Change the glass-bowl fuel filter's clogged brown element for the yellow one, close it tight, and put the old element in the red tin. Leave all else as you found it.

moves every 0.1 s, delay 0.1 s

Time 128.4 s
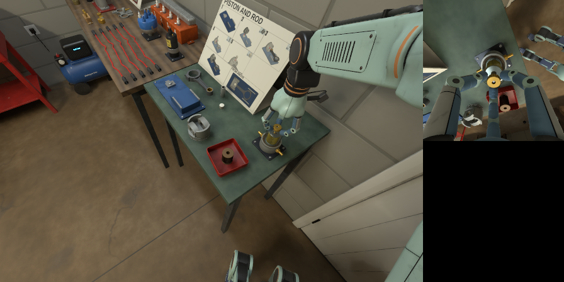C556 R548620344500600500459500409024t500480647i518511647m483510647e550521264

Rt500506500i495497500m501499500
Rt500501499i498499499m502499499
Rt500508495i489493493m512493493
Rt500516491i480488487m522487487
R500500500500504500500m520488488
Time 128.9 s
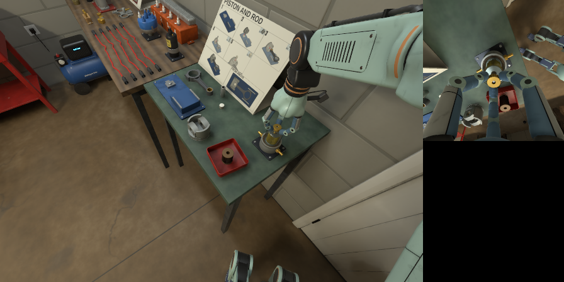C556 R548620344500600500459500409021t500482646i516509646m484509647e549521264

R500499500500522500500t500515493i482490490m519489489
R500499500500541500500
R500499500500550500500
R500499500500552500500t500516492i480490488m519488488
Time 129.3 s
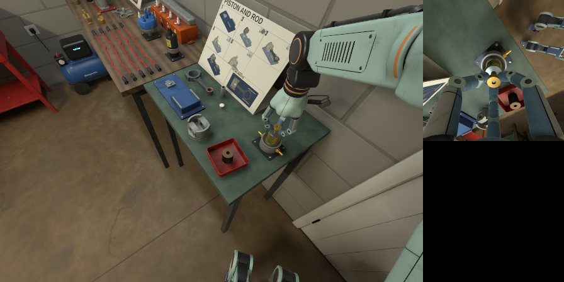C556 R552618342500600500426500432019t500483646i516509646m485509646e553519263

R500499500500553500500t500518491i478488486m521486486
R500499500500553500500t500520489i475487484m524485484
R500499500500552500500i474486483m525484483
R500499500500551500500
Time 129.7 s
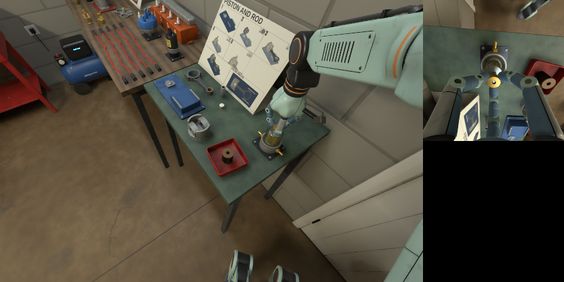C556 R552618342500600500400500504019t500483646i516509646m485509646e553519263

R500499500500552500500i474487483
R500499500501553501500
R500499500501553500500
R500499500500551500500
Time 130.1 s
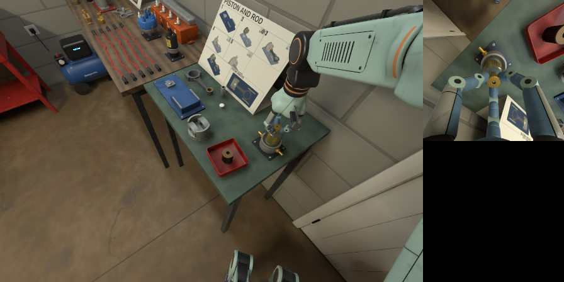C556 R552618342500600500433500574019t500483646i516509646m486509646e553519263

R499499500500552501500
R500499500500552501500
R500499500500552500500
R499499500500552500500
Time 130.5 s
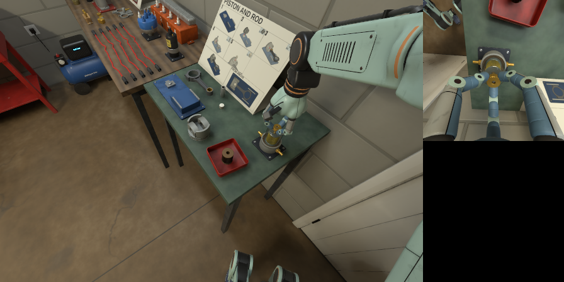C556 R548620344500600500505500600019t500483646i516509646m485508646e549521264

R500499500500552500500
R500499500500550500500
R500499501500539500500
R500499501501527500500
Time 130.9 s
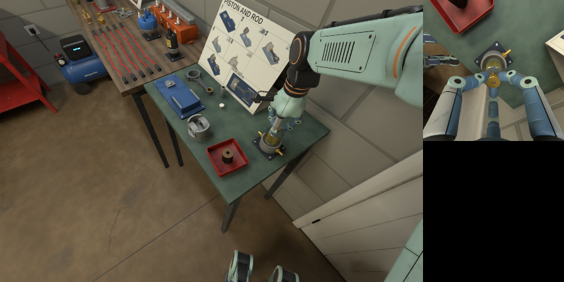C556 R548620344500600500571500570019t500483646i515509646m485508646e550521264

R500499500501521500500
R500499500500519500500
R500499501500519500500
R500499501500519500500
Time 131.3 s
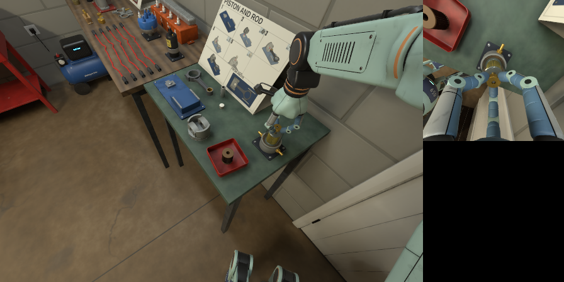C556 R548620344500600500590500544019t500483646i515509646m485508646e550521264

R500499500500519500500
R500499500500519500500
R500499500501519500500
R500499501501519500500
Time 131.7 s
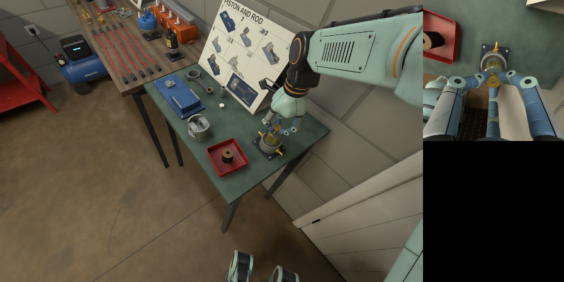C556 R552618342500600500599500517019t500483646i515509646m485508646e553519263

R500499501500518500500
R500499500500519500500
R500499500500519500500
R500499501500519500500
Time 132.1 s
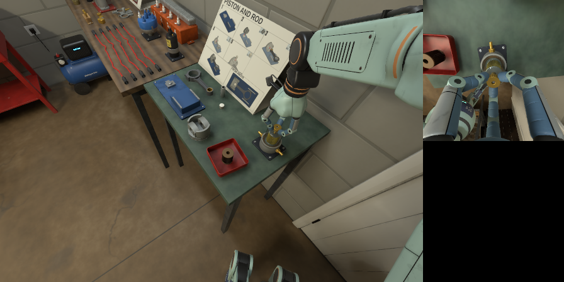C556 R548620344500600500599500487019t500483646i516509646m485509646e550521264

R500499501500519500500
R500499501500519500500
R500499501500519500500
R500499501501519500500t500520489i474489484m523482483
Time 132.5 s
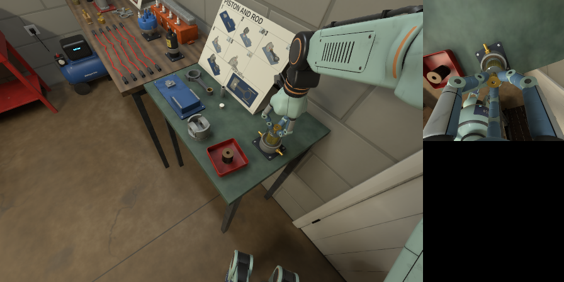C556 R548620344500600499592500460019t500483646i516507646m486510646e550521264

R501499501501519500500
R501499501500519500500
R501499501500520500500i473491483m522480482
R501499500500518500500
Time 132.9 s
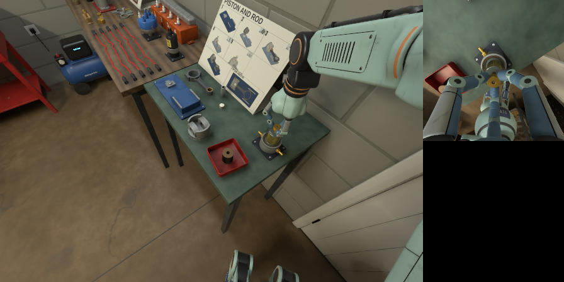C556 R548620344500600500576500435019t500483646i517507646m487511646e550521264

R501499500500511500500
Ri472492484m521479483
hold
Ri471494484m520477483
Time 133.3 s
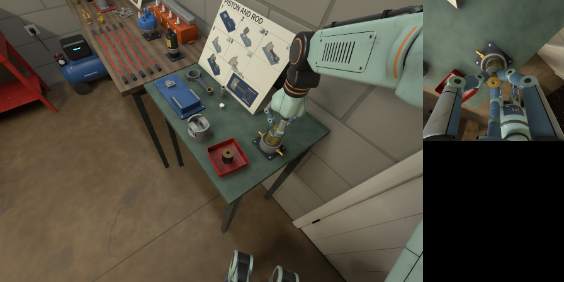C556 R552618342500600500567500426019t500483646i517506646m487511646e554519263

Rt500516492i479492489m518486488
Rt500505498i492498497m506494497
R501497500t500499500i501500500m499500500
R501493501t500497500i502502500m497501500
R501487500t500496500i504503500m496502500
R500476499t500483499i513510500m484507499
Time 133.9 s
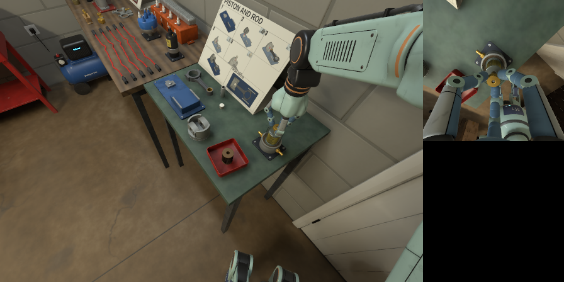C556 R552616342500600500567500426025t500480647i519507646m484513647e554518262

R499467499t500472500i522516500m474512499
R500463500t500465500i529520500m467516500
R500463500t500463500i533521500m466518500
R500472500t500467501i533520500m466518500
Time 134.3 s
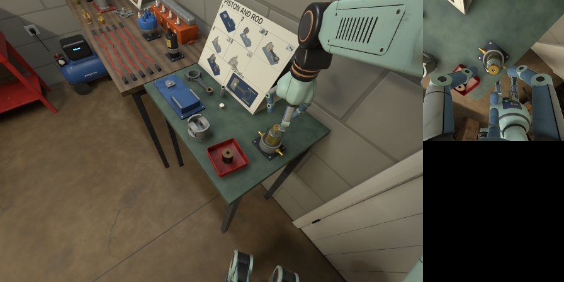C556 R548604344500600500567500426084t500449647i542524647m458526647e549518259

R500484500t500478500
R500492500t500488500
Rt500494499
Rt500497499
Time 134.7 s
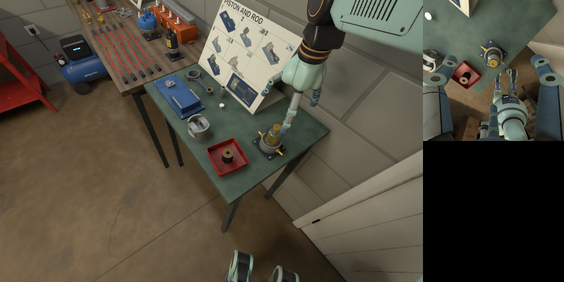C556 R548597344500600500567500426142t500420647i570540647m429541647e549517258

R500500500
hold
hold
hold
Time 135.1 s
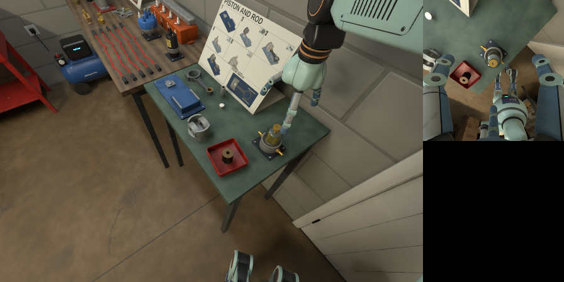C556 R548597344500600500567500426142t500418647i571541647m429541647e549517258

hold
hold
hold
hold
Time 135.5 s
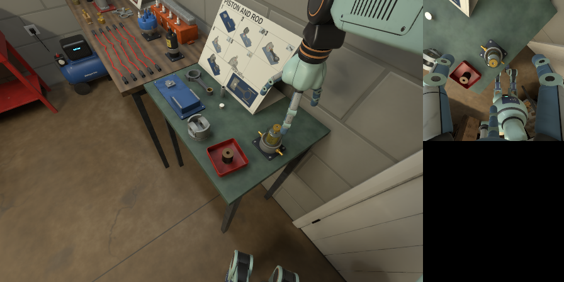C556 R548597344500600500567500426142t500418646i571541647m429541647e549517258

hold
hold
hold
hold
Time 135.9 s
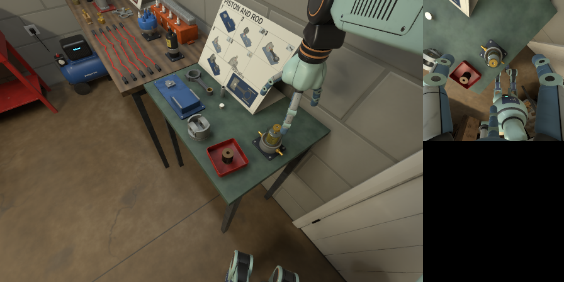C556 R548597344500600500567500426142t500418646i571541647m429541647e549517258

done
